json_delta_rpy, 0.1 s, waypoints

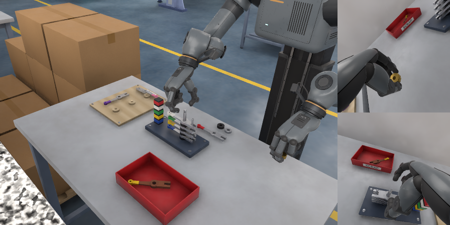R 605 -10 130, -3 33 -94, 99 -11 -7, 28, tips 17 16 108, 27 76 109, 6 43 71, -13 40 64. L 475 279 76, 1 0 -100, -100 4 -1, 21, tips 17 -27 124, 25 -65 125, 6 -64 125, -14 -42 56. Base. Camera 1130 562 619, -53 -65 -55, -78 62 2

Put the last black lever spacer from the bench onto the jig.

{"right": {"position": {"x": -65.7, "y": 13.6, "z": 10.0}, "rotation": {"roll": -0.3, "pitch": -0.4, "yaw": -0.5}, "thumb": {"thumb_x": 0.1, "thumb_y": -1.1, "thumb_z": -0.1}, "index": {"index_x": 0.0, "index_y": 0.3, "index_z": -0.1}, "middle": {"middle_x": 0.0, "middle_y": 0.0, "middle_z": 3.0}, "ring": {"ring_x": -0.2, "ring_y": -0.2, "ring_z": 1.9}}, "left": {"position": {"x": 0.5, "y": 0.4, "z": 0.4}, "grip": 0.07, "thumb": {"thumb_x": 1.0, "thumb_y": -16.0, "thumb_z": -5.0}, "index": {"index_x": 0.0, "index_y": 8.4, "index_z": -2.2}, "middle": {"middle_x": -1.0, "middle_y": 7.9, "middle_z": -3.0}, "ring": {"ring_x": 0.1, "ring_y": 0.4, "ring_z": 0.3}}, "base": {"forward": -1.0, "left": 0.0, "turn_left": 0.0}}
